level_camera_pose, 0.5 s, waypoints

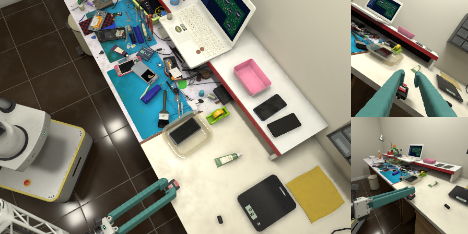R -22 1102 98, 79 25 56, 61 -39 -69, 33. Camera 1179, 1 93 36, 100 -1 0
R494776275579525556561461431033

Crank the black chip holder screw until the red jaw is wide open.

R504782281577531556559500419033
